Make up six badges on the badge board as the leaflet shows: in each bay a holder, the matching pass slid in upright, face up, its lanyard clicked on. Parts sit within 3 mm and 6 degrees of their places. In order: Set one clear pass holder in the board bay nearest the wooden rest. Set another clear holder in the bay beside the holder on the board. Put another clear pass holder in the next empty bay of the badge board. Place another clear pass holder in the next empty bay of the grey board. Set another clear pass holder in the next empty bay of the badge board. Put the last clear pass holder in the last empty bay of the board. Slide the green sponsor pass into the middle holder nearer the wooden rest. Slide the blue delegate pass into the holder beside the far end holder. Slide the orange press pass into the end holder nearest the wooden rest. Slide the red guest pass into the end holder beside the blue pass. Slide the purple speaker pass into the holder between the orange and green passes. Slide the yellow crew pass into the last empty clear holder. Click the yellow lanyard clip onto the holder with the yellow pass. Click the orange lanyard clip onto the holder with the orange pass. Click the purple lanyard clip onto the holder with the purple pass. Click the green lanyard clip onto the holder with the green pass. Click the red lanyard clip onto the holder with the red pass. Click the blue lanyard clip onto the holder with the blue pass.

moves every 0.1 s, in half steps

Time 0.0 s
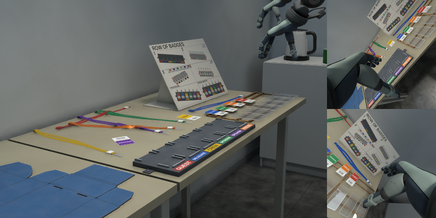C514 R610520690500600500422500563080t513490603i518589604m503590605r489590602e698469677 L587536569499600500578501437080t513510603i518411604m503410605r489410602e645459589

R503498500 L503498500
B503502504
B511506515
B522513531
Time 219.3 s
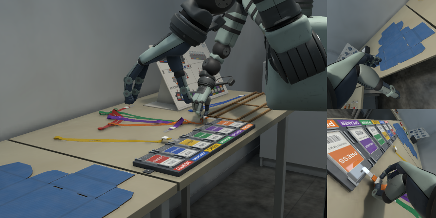C514 R534599621501600500444501417007t514525591i515552592m506538552r492536547e576488641 L497536429499600500598500480080t513510603i518411604m503410605r489410602e539460472

R503504500500504500500
R501508502501506502500
R503510500
R502510499500502500500
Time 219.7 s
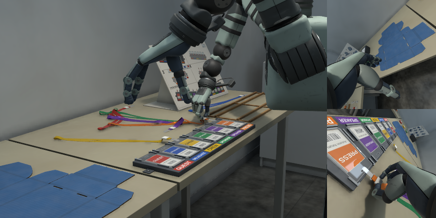C514 R534600621501600500442501418007t514525591i515552592m506538552r492536547e576489642 L497536429499600500598500480080t513510603i518411604m503410605r489410602e539460472

R502506499
R502502499
hold
hold
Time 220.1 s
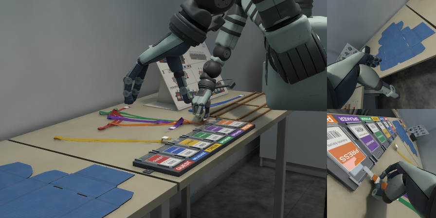C514 R534601621501600500442501419007t514525591i515552592m506538552r492536547e576490642 L497536429500600500598500480080t513510603i518411604m503410605r489410602e539460472

hold
R502496499502498503500
R502494499506494505500
R502498499
R502504499
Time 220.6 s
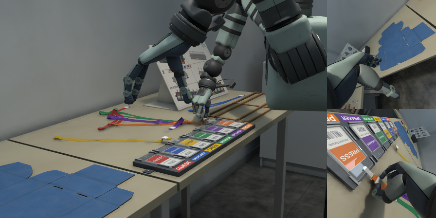C514 R534601621499600503444502417007t515525591i515552592m506538552r492536547e576489642 L497536429499600500598500480080t513510603i518411604m503410605r489410602e539460472

hold
hold
hold
Rt501505498i500495498
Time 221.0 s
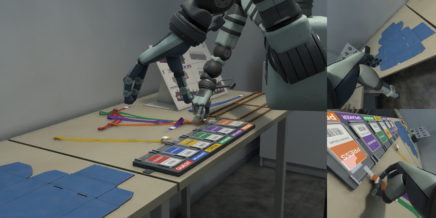C514 R534601621499600503444502417007t515525590i515552592m506538552r492536547e576490642 L497536429500600500598500480080t513510603i518411604m503410605r489410602e539460472

Rt500502499i500498499
Rt500499500i500501500
hold
Rt500498500i500501500
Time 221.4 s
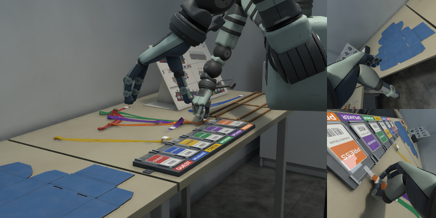C514 R534601621499600503444502417008t515524590i515552592m506538552r492536547e576490642 L497536429500600500598500480080t513510603i518411604m503410605r489410602e539460472

Ri500502500
Rt500497500i500503500
Rt499495500i499506500m500499504r500499503
Rt499497500m500498506r500498505
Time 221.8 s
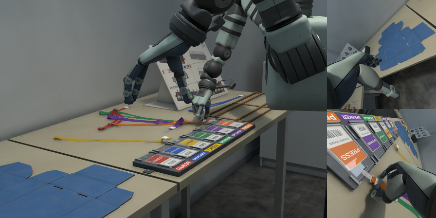C514 R534601621499600503444502417013t514521590i515556592m506537553r492536547e576490642 L497536429500600500598500480080t513510603i518411604m503410605r489410602e539460472

Rm500499507r500498507
Rm500500505
R503496500m500501504r500500504
R504490502
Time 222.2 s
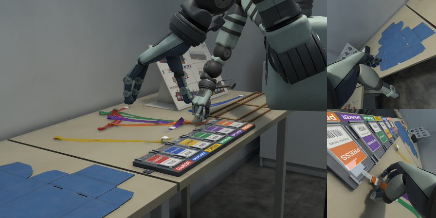C514 R534601621499600503444502417016t514519590i514559592m506536560r492534554e576489642 L497536429500600500598500480080t513510603i518411604m503410605r489410602e539460472

R503482500
R502478499m500500501
R502484499
hold
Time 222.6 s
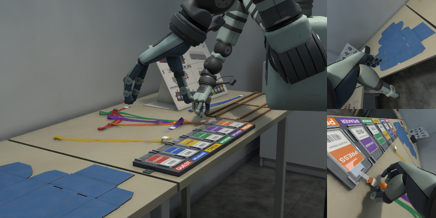C514 R534598621499600503444502417016t514519590i514559592m505537562r492534555e577487640 L497536429499600500598500480080t513510603i518411604m503410605r489410602e539460472

hold
R502498499
R502496499
R502484499
R502478499
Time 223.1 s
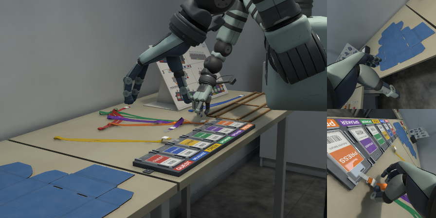C514 R534596621499600503444502417016t514519590i514559592m505537562r492534555e578485640 L497536429500600500598500480080t513510603i518411604m503410605r489410602e539460472

R503502500497500500500
R503528500494500499500
R504528502
hold
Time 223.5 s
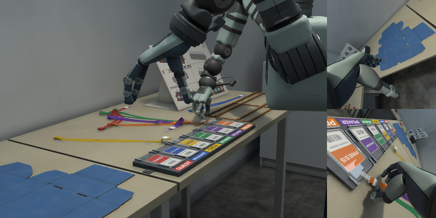C514 R535599621500600500444500417016t514519590i514559592m505537562r492534555e577489642 L497536429500600500598500480080t513510603i518411604m503410605r489410602e539460472

R502500499500500500500
hold
hold
R500496500499494496500
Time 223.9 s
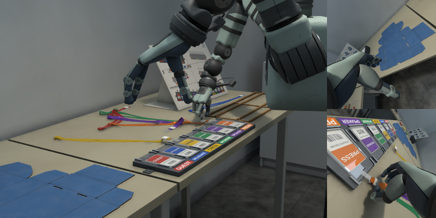C514 R535599621500600500444500417016t514519590i514559592m505537562r492534555e577489642 L497536429499600500598500480080t513510603i518411604m503410605r489410602e539460472

R500494500497488492500
R500492500494480489500
R500492500493476488500
R497490500492476486500
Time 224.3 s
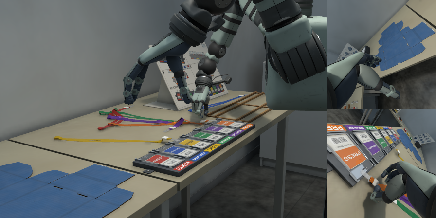C514 R535598621507600497455501411016t514519590i514559592m505537562r492534555e572489640 L497536429499600500598500480080t513510603i518411604m503410605r489410602e539460472

R497490500494476485500
R499492498494480489500
R502494499497486492500
R502496499498492497500
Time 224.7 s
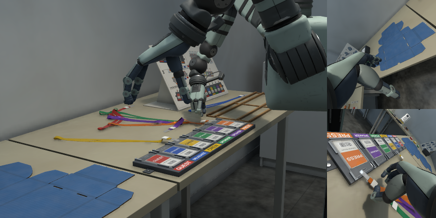C514 R534597621516599495468500405016t514519590i514559592m505537562r492534555e566489638 L497536429500600500598500480080t513510603i518411604m503410605r489410602e539460472

hold
R502498499500500500500
hold
R502502499
R502516499
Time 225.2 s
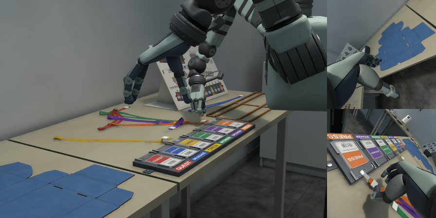C514 R534597621517598495470500405016t514519590i514559592m505537562r492534555e566489638 L497536429499600500598500480080t513510603i518411604m503410605r489410602e539460472

R500528497
R500528497
R502520499
R502512499
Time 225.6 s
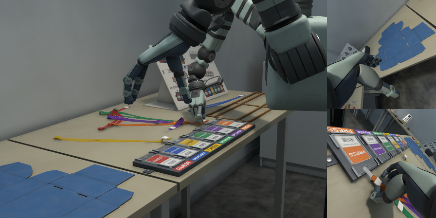C514 R534602621517598495470500405016t514519590i514559592m505537562r492534555e563493639 L497536429500600500598500480080t513510603i518411604m503410605r489410602e539460472

R502508499
hold
hold
hold
Rt501503500i500496500
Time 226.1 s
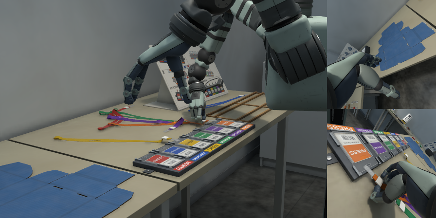C514 R534603621517598495470500405016t514519590i514559592m505537562r492534555e563494639 L497536429499600500598500480080t513510603i518411604m503410605r489410602e539460472

Rt501505500i500495500
Ri501495500
Ri501495500
Rt500502500i501495500
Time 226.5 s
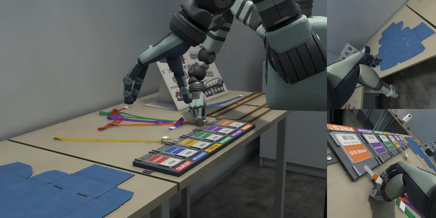C514 R534603621517598495470500405008t514524591i515553592m506537562r492534555e563494639 L497536429500600500598500480080t513510603i518411604m503410605r489410602e539460472

Rt500502500i500497500
Rt500500499i500498499
Rt500503498i500495497m500500498r500500498
Rt500506497i501493496m500500497
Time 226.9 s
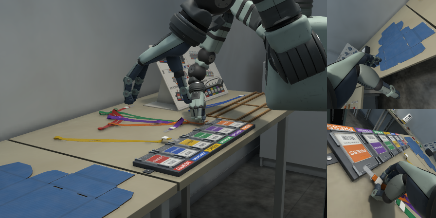C514 R534603621517598495470500405008t514524590i515551592m506537561r492534555e563494639 L497536429500600500598500480080t513510603i518411604m503410605r489410602e539460472

Ri501493497r500500497
Rm500500497
Rm500500497r500500498
Rt501507497r500500498
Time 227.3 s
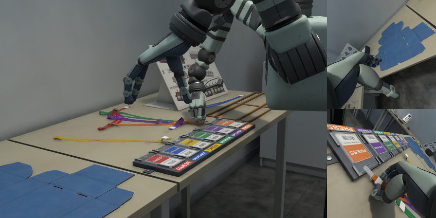C514 R534603621517598495470500405007t514524591i515551592m506537557r492534552e563494639 L497536429500600500598500480080t513510603i518411604m503410605r489410602e539460472

hold
Rm500500497r500500498
R502494499
R502488499r500500498
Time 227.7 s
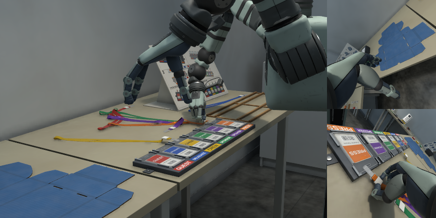C514 R534603621517598495470500405007t515524591i515551592m506537555r492534550e563494639 L497536429500600500598500480080t513510603i518411604m503410605r489410602e539460472

R506484501501504502500
R514486502504510505500m500501499r500501498
R522488503503516508500
R529488506506520511500
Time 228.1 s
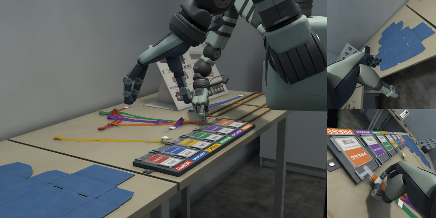C514 R537600622513599496461501408008t515524591i515551592m506538554r492535548e568491639 L497536429500600500598500480080t513510603i518411604m503410605r489410602e539460472

R532486506507524512500e560480510
R534486505507524512500t500507497m500500499r500501499e562480509
R531488505507522512500e547482503
R524492505504518509500e525484497
